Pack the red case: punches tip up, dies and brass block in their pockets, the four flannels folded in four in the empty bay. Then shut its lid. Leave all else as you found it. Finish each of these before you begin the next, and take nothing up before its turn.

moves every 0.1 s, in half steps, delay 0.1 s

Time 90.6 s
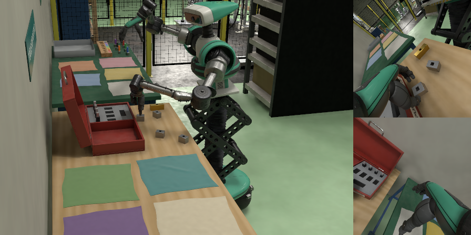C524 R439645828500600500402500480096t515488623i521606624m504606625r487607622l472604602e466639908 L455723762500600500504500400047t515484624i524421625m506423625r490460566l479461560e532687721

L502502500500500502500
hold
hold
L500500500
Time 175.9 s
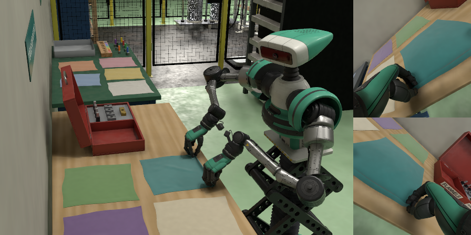C524 R523735666500600499404500473000t515537625i525551626m507552626r490540566l479539560e550673758 L539735608500600499596501527002t515463624i524445625m506445625r490460566l478461560e620706554

Rt500504499i498497499m499498499 Lt499495500i500505500m500505500
R502504500t502516495i497492497m499492496r500500498l500501498 Lt499494500i500506499m500505500
Rt503527489i495487494m499488493r500500497l501500497 Lt499496500i500507499m500505500
R500502502t505534485i494484493m498485492 Lt500491497i499506498m500504498
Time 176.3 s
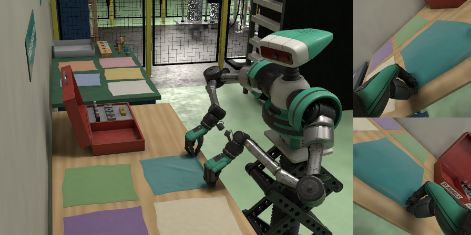C524 R524735666500600499404500473000t514537625i524549625m507550626r490540565l478539559e550673758 L540734608500600500596501527000t515462626i525448626m506449626r490460566l478461560e620706554

Rr500500497l501501497 Lt501479492i496511496m499509495r500499498l501500498
R498504502r500500497l501500497 L500504500t503468486i495514494m498514492r500500497
Ri493487494 L500502498t503466484i495515493m498514491l501500497
Rr500500497l500500498 Lt503467485r500500497
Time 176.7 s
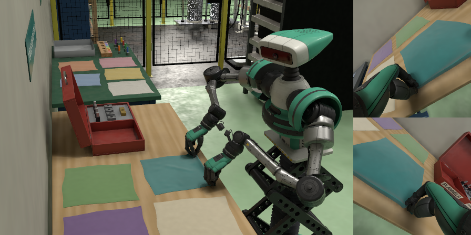C524 R524735665500600499404500473000t514538625i526546624m507549626r490540562l479540556e550673758 L540734609500600500596500527000t516461625i525451625m507451625r490459564l479461558e620707554

Rl500500498 Lm498512493r500500497l500500498
Ri495486493r500501497l500500498 L498504498l500500498
Ri496485493m497486492l500501498 Lr500500497l500500498
Ll500499498
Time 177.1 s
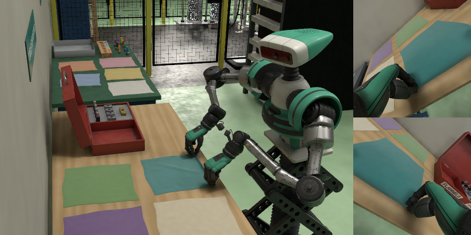C524 R524735665500600499404500473000t513539625i524548625m507549626r491540558l479539553e550673758 L540734609500600500596500527000t515460625i521449626m506453625r490460561l479460555e620707554

Ri494486493r499501498 Lr500499497l500499498
Rl500501499 Ll500499498
Lr500499498l500499498
Rr500502499l500501499 Lr500499498l500499498
hold
Lr499499499
Lr499498499
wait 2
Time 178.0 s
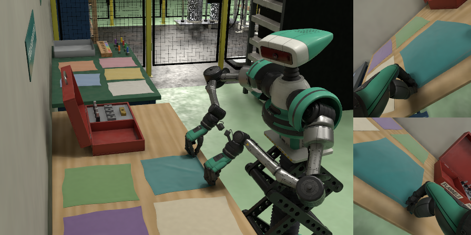C524 R524735665500600499404500473000t513539625i524548625m507549626r490543556l478542551e550673758 L540734609500600500596500527000t515460625i521449626m506453625r490458556l478458551e620707554

R496494501 L495494495
R490482498 L491482496
R481468496502502500500 L481468494500502500500
R473458494 L473460494
R467456492 L465458490
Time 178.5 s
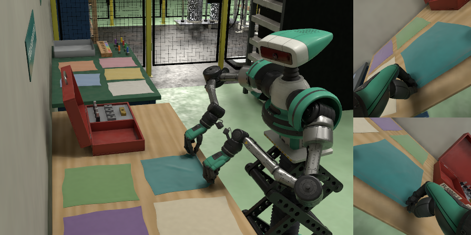C524 R522732665500600500404500474000t513539625i524548625m507550626r490543556l478542551e549672758 L538731608500600500596500527000t515459625i521449626m506453625r490457556l478458551e618706554

R463460492 L463460490
R459462491 L462462487
R457462490 L460464487
R457462490 L458464486
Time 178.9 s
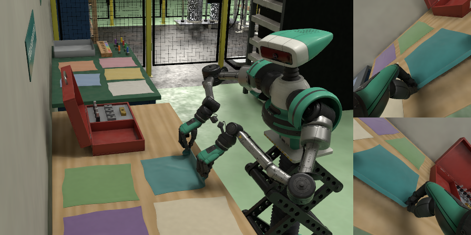C524 R515724663500600500403500474000t513539625i524548625m507550626r490543556l478542551e547669755 L531723607500600500597500526000t515459625i521449626m506453625r490457556l478458551e611705556

R459464491 L458464486
R459464491 L458464486
R457464490 L460464487
R457462490 L459464489
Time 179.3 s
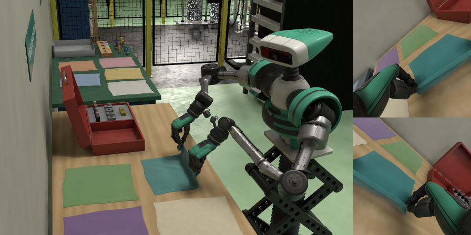C524 R507717660500600500403500474000t513539625i524548625m507550626r490543556l478542551e545667753 L523717604500600500597500526000t515459625i521449626m506453625r490457556l478458551e604703558

R459464491 L459464489
R463466493500500500500 L463468490
R468472495 L470472489
R476480497 L477480491
